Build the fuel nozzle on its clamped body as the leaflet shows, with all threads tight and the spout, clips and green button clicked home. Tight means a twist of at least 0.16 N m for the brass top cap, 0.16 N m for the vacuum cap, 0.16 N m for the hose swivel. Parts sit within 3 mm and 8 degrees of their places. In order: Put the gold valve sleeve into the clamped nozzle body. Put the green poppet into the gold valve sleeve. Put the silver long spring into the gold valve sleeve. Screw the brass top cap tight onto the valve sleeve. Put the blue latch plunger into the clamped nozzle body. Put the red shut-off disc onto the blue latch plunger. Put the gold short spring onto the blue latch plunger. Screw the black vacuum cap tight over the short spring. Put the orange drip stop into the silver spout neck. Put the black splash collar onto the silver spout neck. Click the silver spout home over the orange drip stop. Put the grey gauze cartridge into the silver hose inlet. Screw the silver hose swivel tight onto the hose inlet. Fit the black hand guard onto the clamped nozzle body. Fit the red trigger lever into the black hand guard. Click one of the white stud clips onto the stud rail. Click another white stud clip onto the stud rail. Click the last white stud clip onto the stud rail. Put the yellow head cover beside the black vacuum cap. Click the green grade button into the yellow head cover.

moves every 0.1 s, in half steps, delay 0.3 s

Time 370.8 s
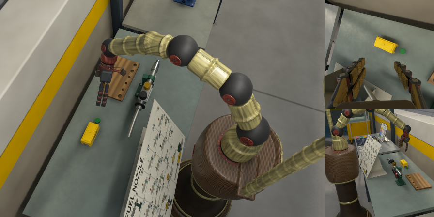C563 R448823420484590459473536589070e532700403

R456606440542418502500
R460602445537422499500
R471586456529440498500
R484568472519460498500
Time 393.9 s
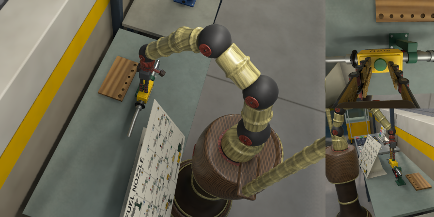C563 R507825449500600500529500596041e560677404

R468448371494462495500
R468448371494458495500
R471448371491452492500
R472448370486444488500
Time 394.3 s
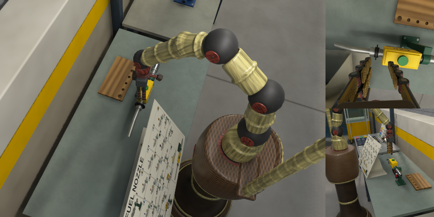C563 R501814426503600499506501600041e561668389

R475446370481434485500
R478448370477428480500
R479446372474426480500
R482448372471426479500
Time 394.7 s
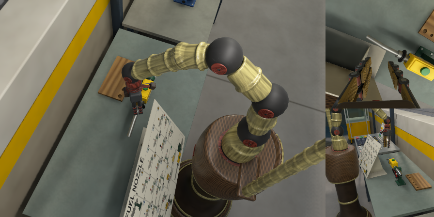C563 R496804400512599494469509595041e560664377

R488448370470428481500
R495452370470430481500
R505456369471434482500
R511464377472440484500
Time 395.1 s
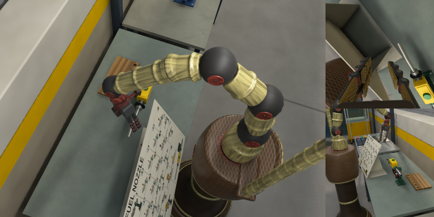C563 R492795377529595490433528569041e556664370

R516478404477454487500
R518496435484470489500
R517508469491486495500
R513512490
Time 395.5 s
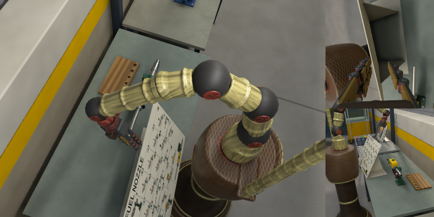C563 R493787352545589490416546529041e550665359

hold
R507502502
hold
R503498500
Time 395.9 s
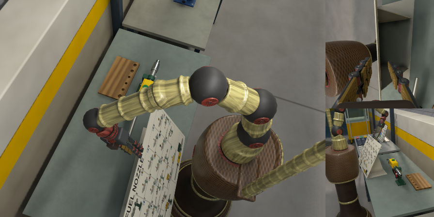C563 R496789345549587490415550518041e548666355

hold
hold
hold
R506496505
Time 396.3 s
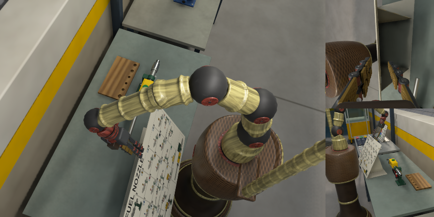C563 R496789345549587490415550518041e548667355

R506496505
hold
hold
R508504501
R516516501
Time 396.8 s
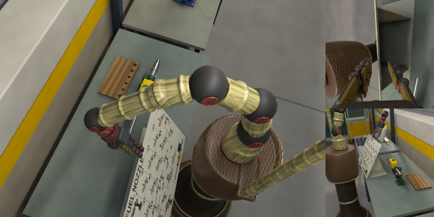C563 R496789346549587490415550518041e548666356

R524530499
R530540497
R534546494
R535546493
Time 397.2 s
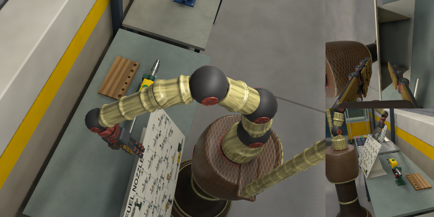C563 R498791346549587490415550518041e548667356

R528536496
R522524498
hold
R504500502
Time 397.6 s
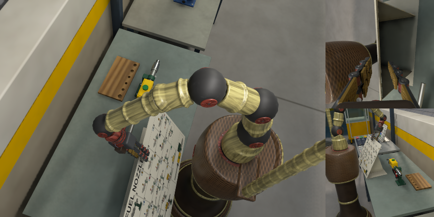C563 R504801344549587490415550518041e548669355

hold
R504498502500498500460
hold
R503496500
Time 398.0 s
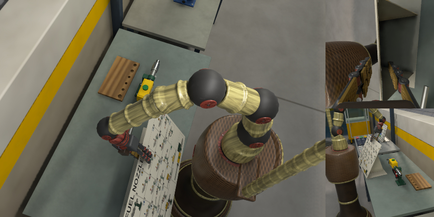C563 R506803344549587490415550518041e547669355

hold
hold
hold
hold
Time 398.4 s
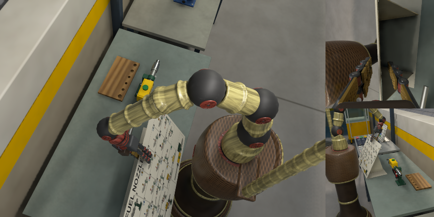C563 R506803344549587490415550518033e547669355

hold
hold
hold
hold
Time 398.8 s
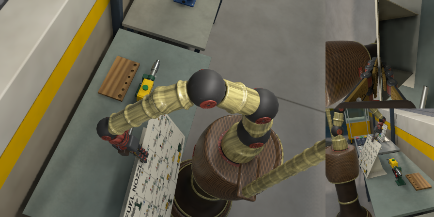C563 R506803344549587490415550518003e547669355

hold
hold
hold
R501494502499500498500
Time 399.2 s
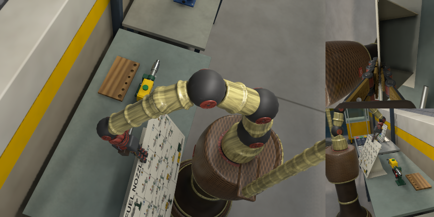C563 R506803344549587490415550518002e547669355

R497488500498500497500
R481480495498500494500
R456472489498500494500
R431474486498496494500
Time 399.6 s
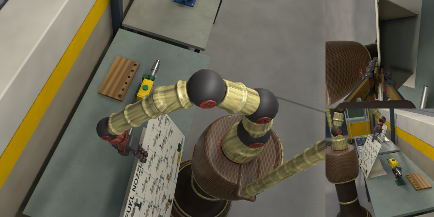C563 R505803344550586490416551518002e547670355

R408478483498490497500
R399488490499484498500
R400498499500482500500
R419504507498484501500
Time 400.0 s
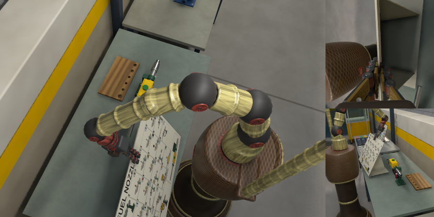C563 R495799342553584491417554516002e542673353

R445504510497490500500
R473500511497496500500
hold
R502494503
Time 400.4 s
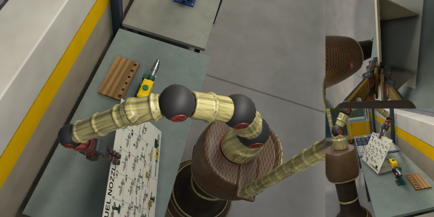C563 R474800340553585497416553505002e528685350

hold
hold
hold
R502494503499500496500
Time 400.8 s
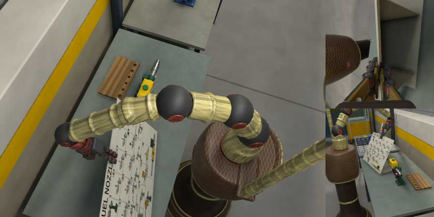C563 R473800341553585497415553505002e527686351

R502496503
R502504503500498497500
R501512502
R503512500502500499500
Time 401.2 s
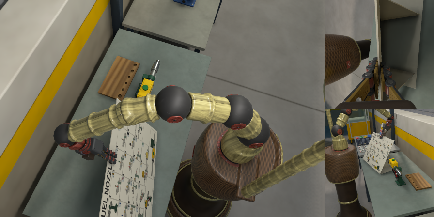C563 R473801341554584497416554504002e526687351

R504506502
hold
hold
hold
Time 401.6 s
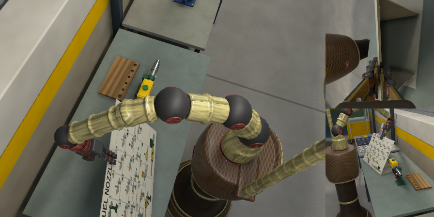C563 R472803341553585498415553504002e526688350

R504504502500500500530
hold
hold
hold
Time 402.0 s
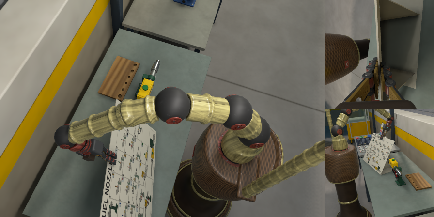C563 R473803341553585498415553504002e526688350

hold
hold
hold
hold
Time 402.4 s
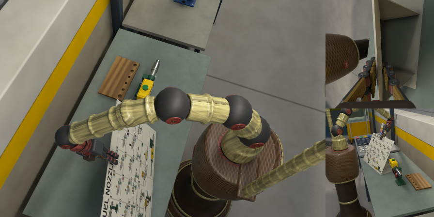C563 R472804341553585498415553504023e525688350

R501490502
R495484504
R487470503
R480456503
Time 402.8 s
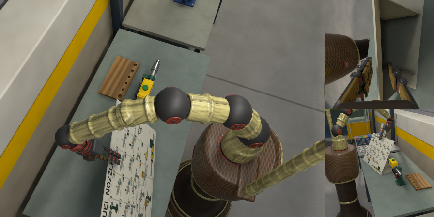C563 R473804341553585498415553504036e526688350

R472442504
R472436504
R475428504500500500530
R482414504
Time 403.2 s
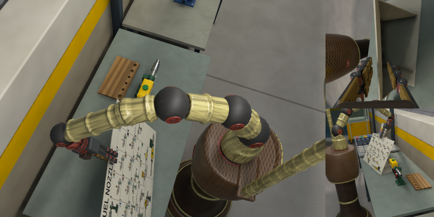C563 R468796341553585498415553504036e525687350

R492400503
R500388503
R504398502
R504422502
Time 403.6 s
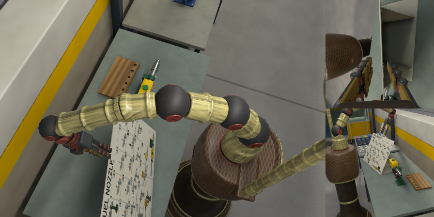C563 R463780342553585498415553504042e527684351

R503456500
R503480500
R503496500
hold
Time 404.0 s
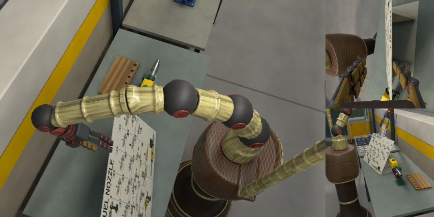C563 R463764342552585498415552504066e530679351

hold
hold
hold
R504496502
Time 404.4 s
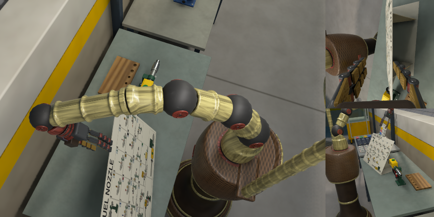C563 R463764342553585498415553504066e530679351

R504496502
hold
hold
hold
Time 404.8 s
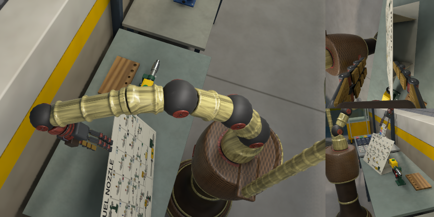C563 R463764342553585498415553504066e530679351

hold
hold
hold
hold
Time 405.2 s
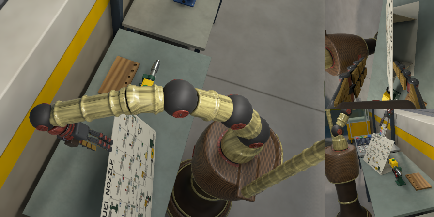C563 R463764342553585498415553504066e530678351

hold
hold
hold
hold
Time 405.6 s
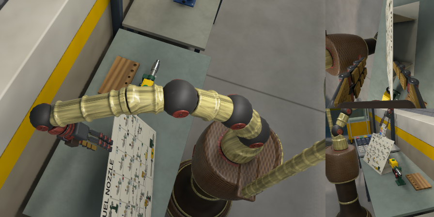C563 R463764342553585498415553504066e530678351

done
